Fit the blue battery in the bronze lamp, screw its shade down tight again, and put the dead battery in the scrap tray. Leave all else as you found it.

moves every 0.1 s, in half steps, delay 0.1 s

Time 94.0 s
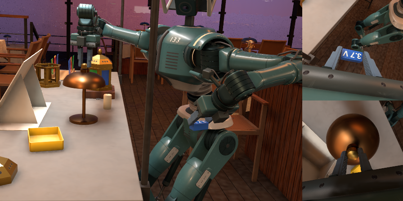C514 R435559625500600499596500471027e435523698 L538575510466567567589500545051e611532524

R500502500502500501510
R500502500502500501508
hold
hold
R500500500500524500513
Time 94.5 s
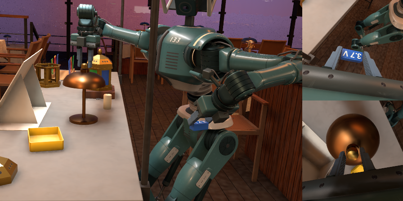C514 R435559625500600500596500471035e435523698 L538575510466567567589500545051e611532524

R500498500500568500500e503486502
R500498500500598500500
R500498500499608502500
R500500500497608501500
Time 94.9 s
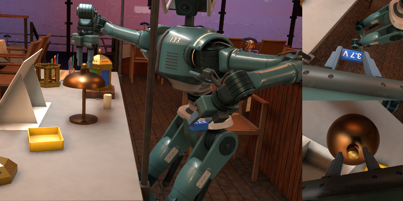C514 R435559625500600501568500426048e435521698 L539575510466567567589500545051e611533524

R500500500497608501500e504486505
R500500500500608500500
R500500500500608500500
R500500500500608500500e505484503
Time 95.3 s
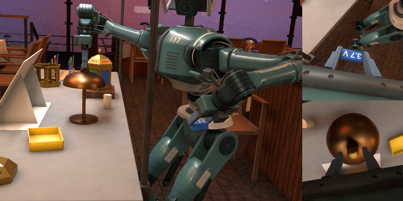C514 R435559625500600500493500400048e436518699 L539575510466567567589500545051e611532524

R499500502499608502500
R500500500499608502500
R500500500498608499500e505484503
R500500500497606501500
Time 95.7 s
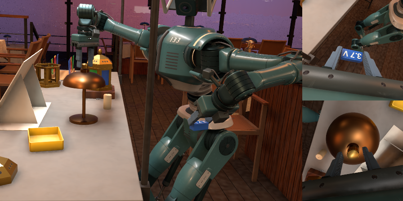C514 R435559625500600500423500437048e437514700 L539575510466567567589500545051e611532524

R500500500499608502500
R500500500500584500500
R500500500500540500500
R500500500500510500500
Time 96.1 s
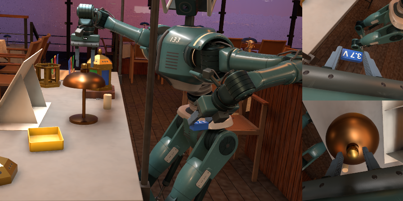C514 R435559625500600500400500499048e438512700 L538575510466567567589500545051e611532524

hold
R500500500500500500460
R500500500500500500460
R500500500500500500460
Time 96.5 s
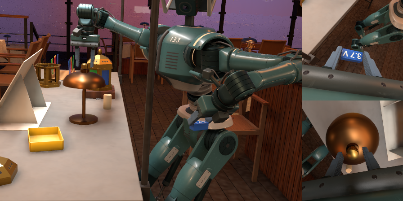C514 R435559625500600500400500500041e438512700 L538575510466567567589500545051e611532524

R500500500500500500464
hold
hold
R500502500500474500500
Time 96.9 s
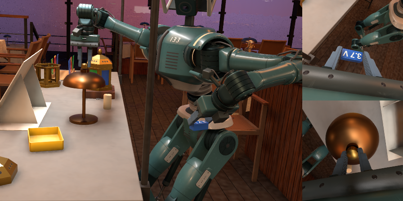C514 R435559625500600500400500500026e438512700 L538575510466567567589500545051e611532524

R500502500500432500500e498506499
R500504500500402500500
R502506501500392500500
R502506501501392498500
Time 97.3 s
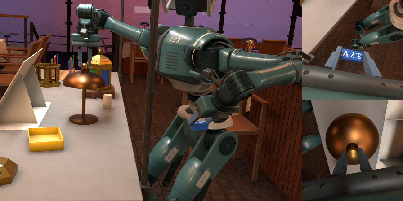C514 R435559625500600500414500449026e437515700 L539575510466567567589500545051e611532524

R502508501503392499500e496514500
R502508501503390499500e497512498
R502508501503390499500e495516497
R502508501503390499500e495516497
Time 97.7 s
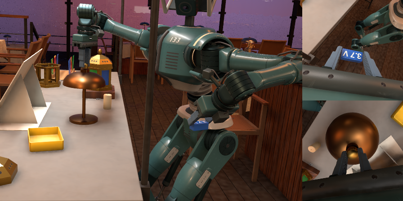C514 R435559625499600500467499405026e437517700 L539575510466567567589500545051e611533524

R503508502503390499500e497512498
R503508502504392498500
R502508501504392498500
R501508503503390499500
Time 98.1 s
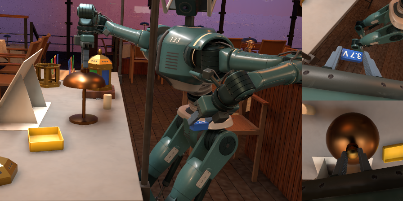C514 R435559625499600500554500416026e436520699 L539575510466567567589500545051e611533524

R501508503501390498500
R501506503503416499500
R501504503503458499500
R501498503
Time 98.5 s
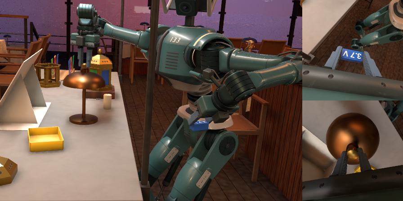C514 R435559625500600499595500469026e435523698 L539575510466567567589500545051e611533524

R501494503
R502486501
R502478501
R502480501
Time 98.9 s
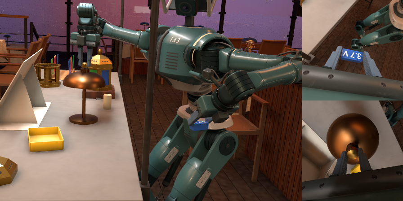C514 R435557625500600500596500471026e435522698 L538575510466567567589500545051e611533524

R500490500
hold
hold
hold
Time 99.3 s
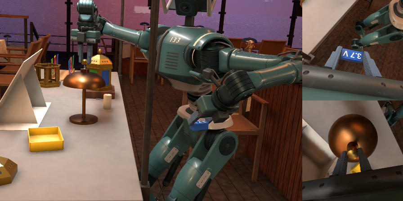C514 R435555625500600500596500471026e435521698 L538575510466567567589500545051e611533524

R500474500500502500500e504480498
R500446500500504500500e509458496
R500420500500508500500e516440493
R502406497500510500500e522428490
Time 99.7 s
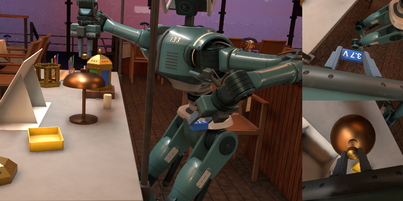C514 R435544625500600500595500468026e437513697 L538575510466567567589500545051e611532524

R515404483500512500500e526424476
R530414467500514500500e525432459
R545436446500514500500e527434449
R558460430499514502500e528444440
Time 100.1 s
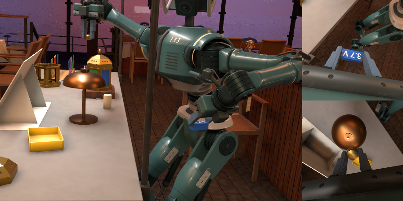C514 R441526619500600500591500459026e443498689 L538575510466567567589500545051e611532524

R565482422499514502500e523462432
R566500421500514500500e520476430
R565516422498514499500e516484432
R560534429498514499500e513494437
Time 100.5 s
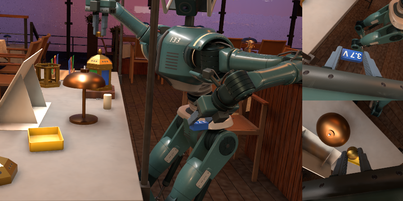C514 R454525604500600501587501450026e447492677 L538575510467567567589500545051e611533524

R550558442498514499500e506506449
R537580455500514500500
R523594474500514500500
R512600489498512499500
